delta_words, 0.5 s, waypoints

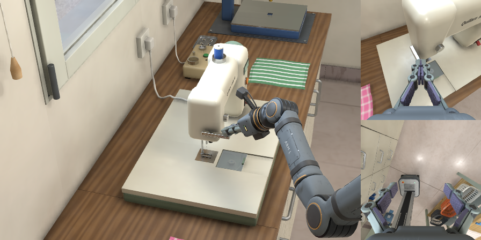R 733 924 1440, 0 100 0, 99 0 17, 106. L 101 999 1349, -55 64 54, 70 0 72, 0. Camera 1150, -2 58 82, 100 4 0

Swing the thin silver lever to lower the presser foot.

R left 1 L right 14 up 21 near 13 tipaway 0 open 1
